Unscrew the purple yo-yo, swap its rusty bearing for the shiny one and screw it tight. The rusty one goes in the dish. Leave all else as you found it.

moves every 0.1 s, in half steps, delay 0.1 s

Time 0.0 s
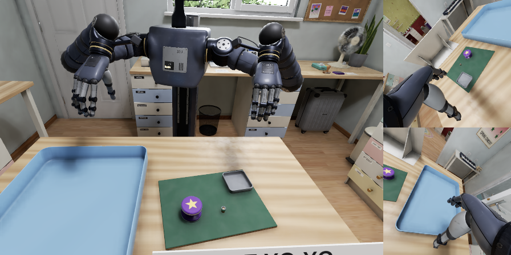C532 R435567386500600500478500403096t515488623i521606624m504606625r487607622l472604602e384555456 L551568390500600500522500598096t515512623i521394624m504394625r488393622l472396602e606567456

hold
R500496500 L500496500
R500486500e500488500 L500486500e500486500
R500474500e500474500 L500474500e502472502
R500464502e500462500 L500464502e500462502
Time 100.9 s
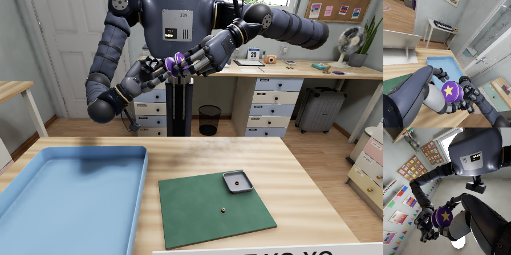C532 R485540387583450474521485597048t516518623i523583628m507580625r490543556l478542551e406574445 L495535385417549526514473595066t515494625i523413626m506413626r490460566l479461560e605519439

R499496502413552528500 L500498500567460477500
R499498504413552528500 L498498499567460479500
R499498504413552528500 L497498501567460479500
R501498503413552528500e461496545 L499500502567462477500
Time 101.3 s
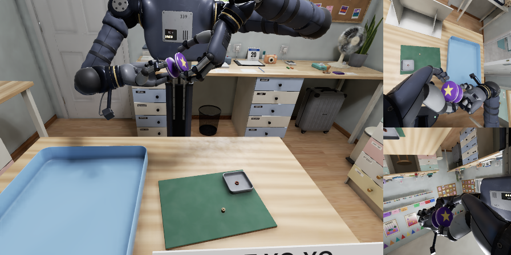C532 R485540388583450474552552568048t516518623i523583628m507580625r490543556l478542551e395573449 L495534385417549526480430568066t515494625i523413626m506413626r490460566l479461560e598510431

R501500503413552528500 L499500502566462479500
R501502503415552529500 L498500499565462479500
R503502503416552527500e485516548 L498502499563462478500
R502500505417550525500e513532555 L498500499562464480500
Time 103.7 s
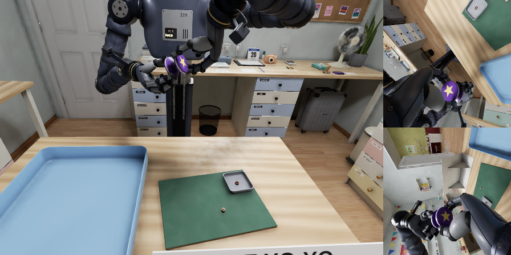C532 R486540389583451474508556417048t516518623i523583628m507580625r490543556l478542551e401586478 L495534385417550526445435447049t515486624i524422626m506422625r490460566l479461559e575503416

R500500500510494497500 L500500500492504503500t503463490i498518496r500500497l501500497
R500500500530482490500 L500500500478514506500t503462489i498520496m499520494r500500497l501499498
R498498499552468482500 L500500500463524511500l501499498
R498498499572458477500 L497500501448530516500t503463489r500500497l500500498
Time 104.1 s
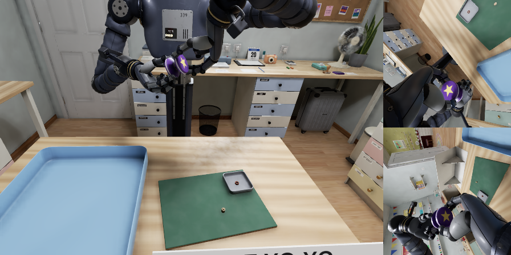C532 R486540389583450474518568429048t515518623i523583628m507580625r490543556l478542551e398585476 L495535385417550526444428459047t515485624i523422625m505423625r491460562l479460556e576503417

R498498499581452476500e451452433 L499500502441534519500e544498524
R500498500583448475500 L501498503438538520500r500500497l500500498
R501498498584448473500 L502498501438538520500
R499498497584448473500 L500498500439536519500
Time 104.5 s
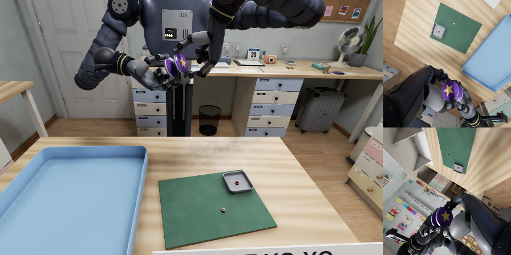C532 R485539388583450473549587492048t515518623i523582628m507580625r490543556l478542551e388575462 L495535385417550526452413511047t516484624i523422626m505423625r491460559l479460553e585503421

R499500497584448473500 L500498500439536519500i498521495r499499498l500499498
R501500498584448473500 L500500500438536520500
R503500499584448473500e548502461 L500500500440536521500e543526537
R503500499584448473500 L500498500441536519500t502463489m501520494r500498499l500499499
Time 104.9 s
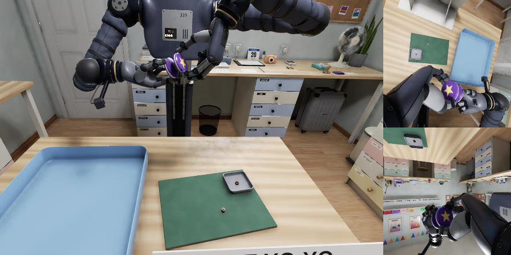C532 R485539388583451474554557562048t515518623i523582628m507580625r490543556l478542551e393573452 L495535385417549526475425562047t516485624i523422625m505423625r490459557l479459551e595509428

R503500499584448473500 L500498500439536519500
R503502499584450473500 L500500500438536520500
R502502501584450473500 L500500500438536520500
R504502501585450471500 L500500500438536520500
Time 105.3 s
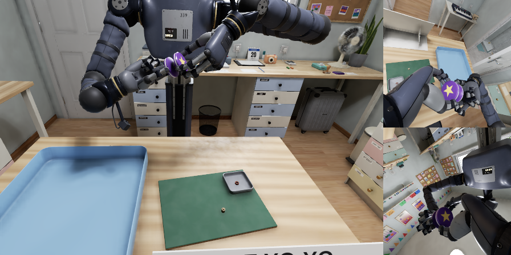C532 R485540387583451474526494596048t515518623i523582628m507580625r490543556l478542551e404574446 L495534385417550526506461592047t515485624i523423625m506423625r490458556l478458551e603516436

R504504501584450473500 L502502501441536519500
R504504501581450474500 L500502500441536519500
R504502501582452473500 L498500499441536519500e491582518
R502502501584452473500 L498500499441536519500e468620515
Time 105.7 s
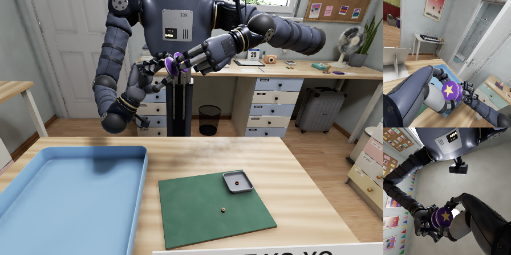C532 R485540387583451475484435575048t515518623i523582628m507580625r490543556l478542551e413577447 L495534385418550526535509593047t515485624i524423625m506423625r490458556l478458551e606526442

R503502503584450473500 L500502500440536521500e450624512
R502502505586450474500 L499502502438538520500
R500500504586450474500 L499502502438538520500
R500500504585450471500 L497502501440538521500
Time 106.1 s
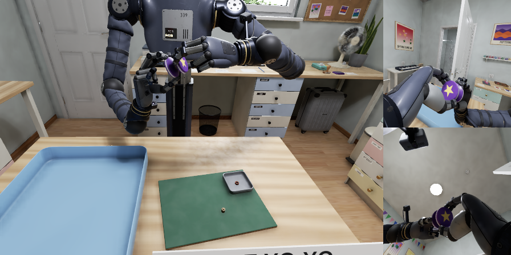C532 R486540388583451475452413509048t515518623i523582628m507580625r490543556l478542551e416584458 L495534385418551525553553566047t516485624i524423625m506423625r490458556l478458551e597549445

R500500504580454474500 L497500501442536520500
R500500504567462479500 L499500502450532517500
R501500503548474487500t504533491m499472490 L499500502465524512500
R499500502525488493500 L499500502483512506500
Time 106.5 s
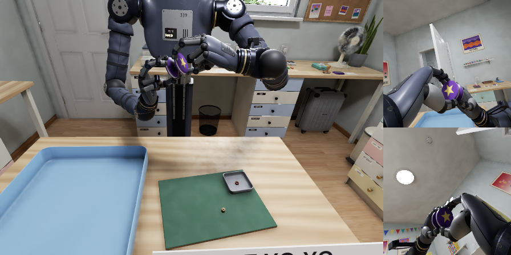C532 R486540388583450475445434449048t511518623i523582628m508581625r490543556l478542551e414588471 L495535385417550526555579525047t518485624i523423625m506424625r490458556l478458551e583560441

hold
Rt509534491i499498500 Lt496462489i499520496m500518494
hold
Rt506521496i500499500m497483495
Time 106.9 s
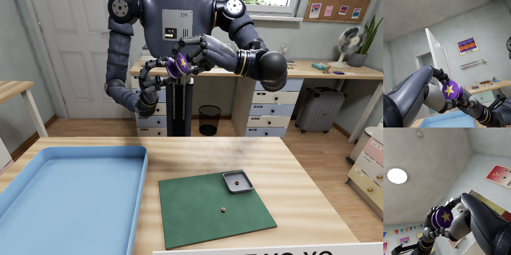C532 R486540388583450474445438443048t510517623i523581628m509580625r490543556l478542551e413589474 L495535385417550526555581521047t519485624i523423625m505425625r490458556l478458551e580561439

Rt501504500i500499500m499497500
Rt499499500i500501500m500501500 L499498502t495462489
Rt500498500i500503501m501502500
Rt501497500i500504501m501503500
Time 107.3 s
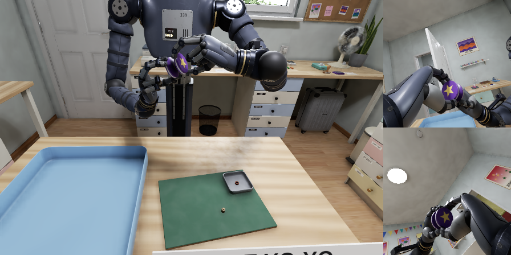C532 R486541388583450474445438443052t509515624i523582628m509582625r490543556l478542551e413589474 L495535385417550526555581520047t515485624i524423625m506424625r490458556l478458551e580561439

Rt502492500i500507500m500507500r500499501l500499501
Rt503483500i500514498m498513500r500500503l500500503
Rt503486501i500516497m497511500r500499504l500499504 Lt505462489i498518496m500520493
Rt503492500i500512497m498505500r500497504l501498506
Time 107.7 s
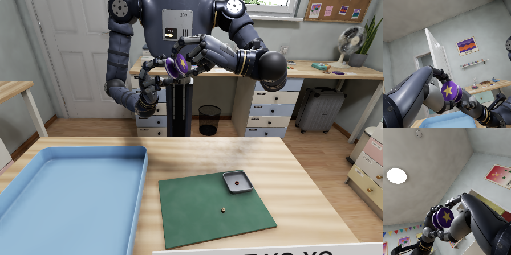C532 R486540388583450474445439443074t512504624i523594628m509592625r490543558l478542553e413589474 L495535385417550526555581520047t510485624i524424625m506423625r490458556l478458551e580561439

Rm499500500r500498506 Lt507462489
Rt502500500i501500500m499499500r500500504l500499502
Ri500497500r500500504l500500502
R497502501i500496500 L505498498
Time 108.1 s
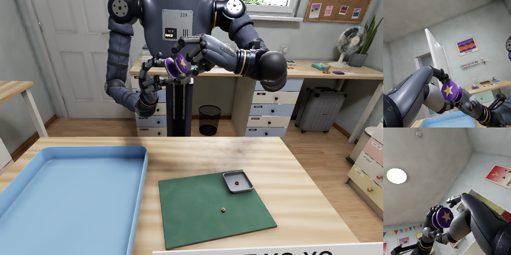C532 R486540388583450474445439443084t514499624i524602626m507594625r490541564l478540557e413589474 L495535385417550526555581520047t512485624i524424625m507423625r490458556l478458551e580561439

R490506503i500496499 L522494489501496496500t506462489
R483510506i500495499 L529506477504488491500
R477514508l501499501 L519544463507476477500e531482508
R470518510i500498500 L509576452511466468500e535480510
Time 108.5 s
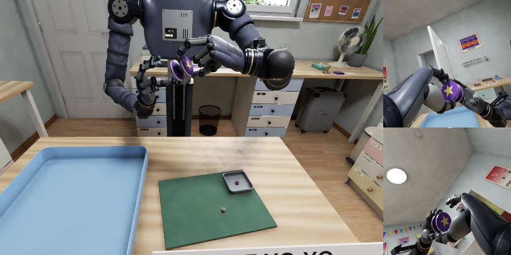C532 R483542389583450474445439443081t515499624i523595625m506594625r490540566l478540559e411589475 L499536381419554522558577526047t513486624i524424625m507423625r490458556l478458551e583559439

R461522512 L505588444510462463500t506462489
R455524514 L502592441512460460500
R456524513 L502594441512458460500
R463522511 L502594441511458461500
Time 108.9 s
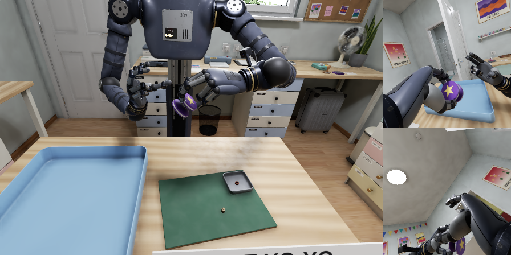C532 R475547392583450474445439443080t515499624i523594625m506594625r490540566l479539560e405588479 L500557368434574506567555550047t515486624i524424625m507424625r490458556l478458551e589555441

R470520510 L502594441511458461500
R475514507 L503594439512458460500
R483510506 L501594438512458460500
R488506504 L499594437510458459500
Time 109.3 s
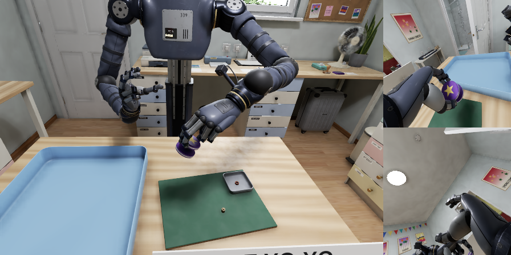C532 R468551394583450474445439443080t515499624i523594625m506594625r490540566l479539560e400587482 L502579354458591497560530574047t516486625i524424625m507424625r490458556l478458551e587551436

L499594437510458459500
L499594437511458461500
L498592441510460463500
L498580452506468468500
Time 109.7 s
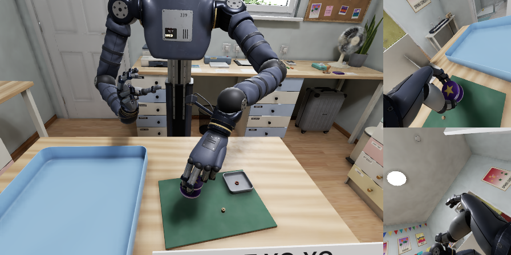C532 R467552394583450474445439443080t515499624i523594625m506594625r490540566l479539560e399586483 L504601340487599498539507592047t516486625i524424625m507424625r490458556l478458551e573551427

L498562473504482480500
L499546491501492492500
L500534500
L500524500
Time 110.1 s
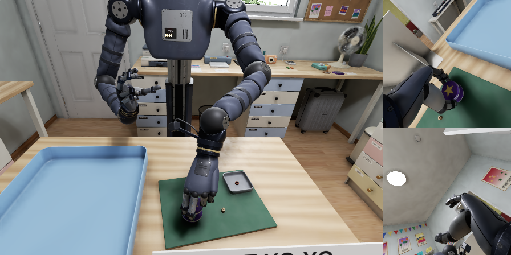C532 R467552394583450474445439443080t515499624i523594625m506594625r490540566l479539560e399586483 L504614335499600500528500596047t516486625i524424625m507424625r490458556l478458551e559553423

L497512501
hold
L499508502501500498500
hold
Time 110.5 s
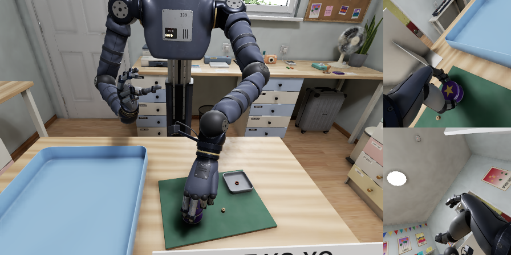C532 R467552394583450474445439443080t515499624i523594625m506594625r490540566l479539560e399586483 L504615335500600500528500596047t516486624i524424625m507424625r490458556l478458551e557553423

hold
Lt502476495i498512498m499512497
Lt500496500i500502500m500502500
Lt500501500i500499500m500499500
Lt500502500i500498500m501498500
Lt500503500i500497500m500497500
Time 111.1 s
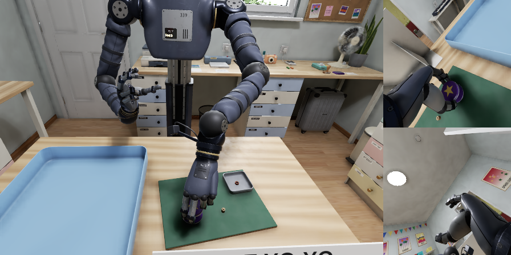C532 R467552394583450474445439443080t515499624i523594625m506594625r490540566l479539560e399586483 L504615335500600500528500596051t515488624i524422625m507422625r490458556l478458551e557553423

Lt500506500i500494500m500494500r500501502l500501501
Lt500512500i500486500m500485500r500503503
Lt500512500i500487500m500486500r500502506l500501504
Lt500507500r500501504l500501503
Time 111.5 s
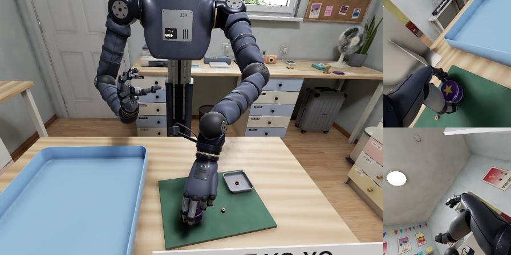C532 R467552394583450474445439443080t515499624i523594625m506594625r490540566l479539560e399586483 L504616335500600500528500596070t515497625i524411626m507412625r490460558l478459552e557554423

Lr500500503l501501506
L500492500r500500502
L500472500r500500502l501501504
L502446501r500500502l500500502e524478494
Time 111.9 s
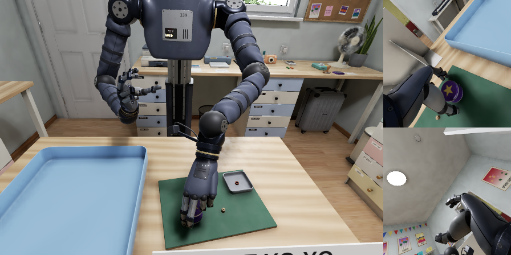C532 R467552394583450474445439443080t515499624i523594625m506594625r490540566l479539560e399586483 L504615335500600500528500596080t515501625i524406626m507406625r490460563l479461558e557554423

L508422507r500500502e537472493
L520412519r500500502l500500501e552472499
L537414536
L550420548r500500501
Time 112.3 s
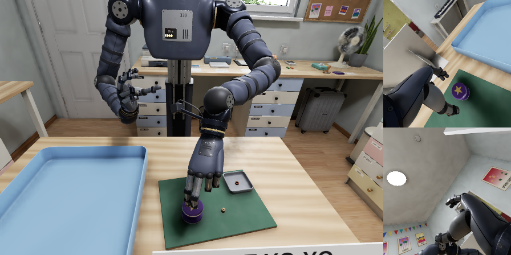C532 R467552394583450474445439443080t515499624i523594625m506594625r490540566l479539560e399586483 L507598338500600500528500596080t515501625i524406626m507406625r490460565l479461559e565549422

L553430551
L545442544
L532458532
L518476520
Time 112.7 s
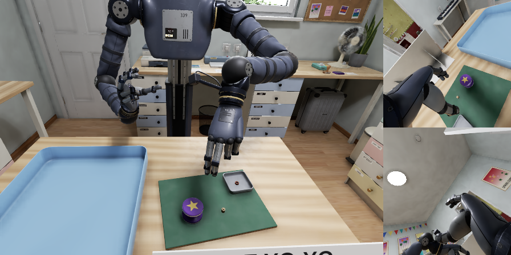C532 R468551394583450474445439443080t515499624i523594625m506594625r490540566l479539560e399586483 L518583348500600499528501596080t515501625i524406626m507406625r490460566l479461560e581544427

L508490507
hold
L500500500
hold
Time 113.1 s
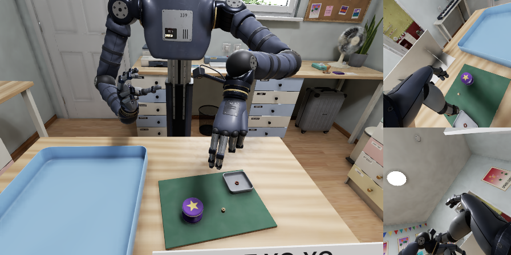C532 R467552394583450474445439443080t515499624i523594625m506594625r490540566l479539560e399586483 L519581350500600500528500596080t515501625i524406626m507406625r490460566l479461560e584543429

hold
hold
hold
hold
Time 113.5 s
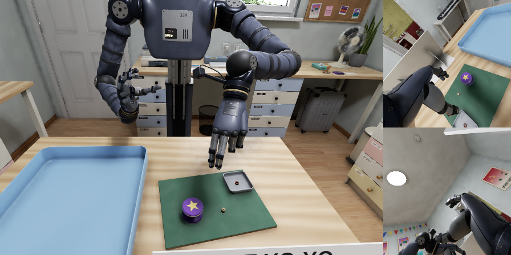C532 R467552394583450474445439443080t515499624i523594625m506594625r490540566l479539560e399586483 L519581350500600500528500596080t515501625i524406626m507406625r490460566l479461560e584543429

hold
hold
hold
hold
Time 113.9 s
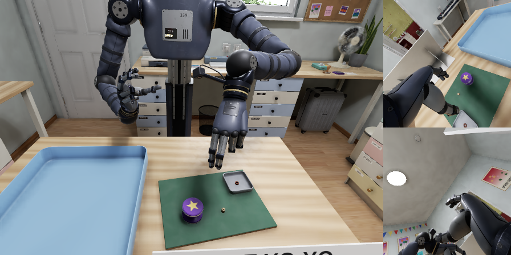C532 R467552394583450474445439443080t515499624i523594625m506594625r490540566l479539560e399586483 L519581350500600500528500596080t515501625i524406626m507406625r490460566l479461560e584543429

done
